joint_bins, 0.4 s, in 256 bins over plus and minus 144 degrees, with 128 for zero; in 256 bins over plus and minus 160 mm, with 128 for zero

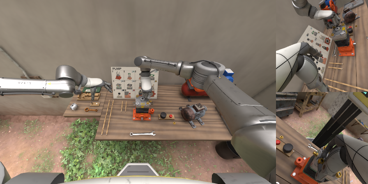R joints 75 26 -75 74 112 -101 -120, 589 -65 218, 0 0 -100, -100 -4 0, 10, tips 17 32 122, 18 70 123, 7 47 80, -11 43 71. L joints 69 80 -91 129 59 -30 26, 548 234 280, 0 0 -100, -62 79 0, 104, tips 9 10 133, 25 -111 135, 7 -113 136, -11 -113 132. Torso joints 845. Base. Head 0 49. Camera 135 1 781, 66 0 -75, 0 -100 0

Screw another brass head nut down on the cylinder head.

127 129 129 128 129 130 134 10 128 131 128 129 124 128 128 128 128 128 128 128 128 128 128 128 128 128 128 254 128 128 128 128 128 128 128 128 128 128 128 128 128 128 128 128 128 128
